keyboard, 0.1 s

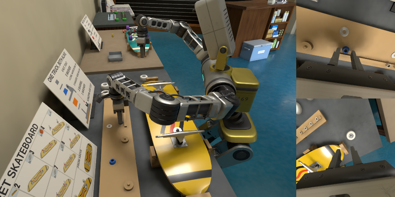R -38 443 1173, 0 100 0, 16 0 99, 31. L -139 579 699, 0 100 0, -17 0 99, 33. Base. Camera 645, 0 56 83, 100 1 0

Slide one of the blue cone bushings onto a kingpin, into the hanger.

L> f5 s1
